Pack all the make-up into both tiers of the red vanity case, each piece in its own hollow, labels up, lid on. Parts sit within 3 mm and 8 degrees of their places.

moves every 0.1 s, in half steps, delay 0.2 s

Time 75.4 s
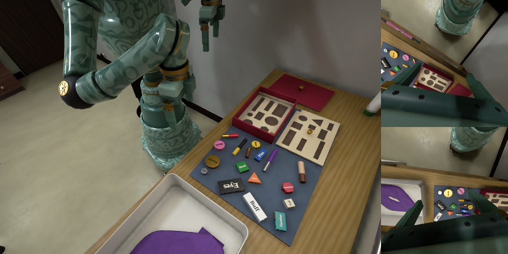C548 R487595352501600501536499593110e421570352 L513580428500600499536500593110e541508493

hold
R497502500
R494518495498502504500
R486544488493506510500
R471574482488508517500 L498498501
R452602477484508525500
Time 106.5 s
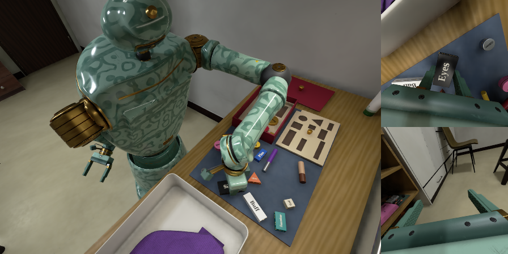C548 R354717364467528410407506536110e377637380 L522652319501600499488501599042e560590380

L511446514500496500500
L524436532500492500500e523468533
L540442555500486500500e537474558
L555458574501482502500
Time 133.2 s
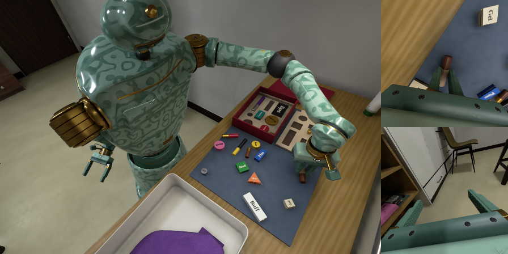C548 R354717364467528410407506536110e377637380 L584651330500600500403500526018e572591402

L521452567500510500500
L526456589500512500500
L524466600500512500500
L521474605501514502500
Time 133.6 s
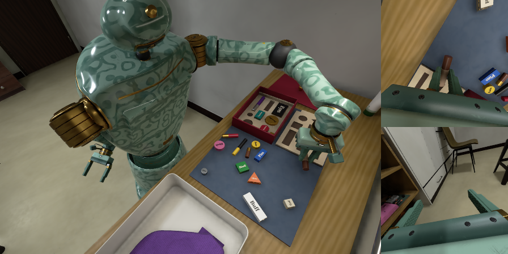C548 R354717364467528410407506535110e377637380 L588643342501600499405501532018e575585414

L515480607501514502500
L507484608501514502500
L502484607500514500500
L495484608500516500500
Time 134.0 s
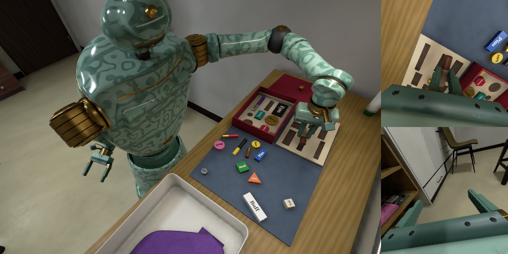C548 R354717364467528410407506536110e377637380 L592638364501600499409501541018e575582435

L487484608501516502500
L482484607503514500500
L476484607503514500500
L469490604501514502500
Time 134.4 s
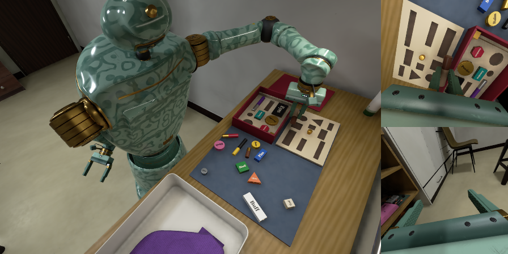C548 R354717364467528410407506536110e377637380 L590635386501600499414501550018e570582457

L462496602501516502500
L459512595501514502500
L462526582501512502500
L473546556501508502500
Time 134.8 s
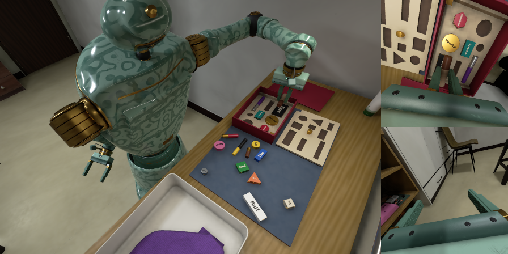C548 R354717364467528410407506536110e377637380 L584634405501600499419501558018e562583472

L485558527
L493552508
L498534501
L498516501
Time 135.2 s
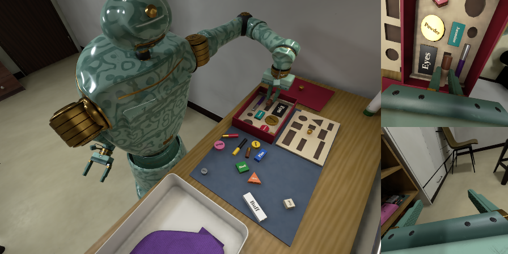C548 R354717364467528410407506536110e377637380 L579644415500600500421500562018e553586482

hold
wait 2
L502502499
L503508500
L503514500
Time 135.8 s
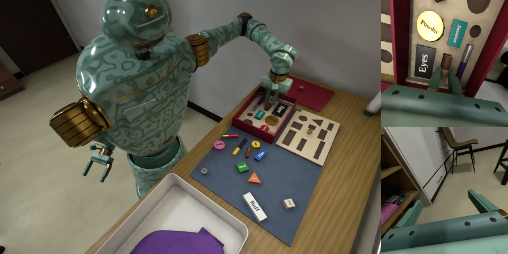C548 R354717364467528410407506536110e377637380 L579647415500600500421500562018e553587483

L500514500
L499512498
L499508498
L500504500
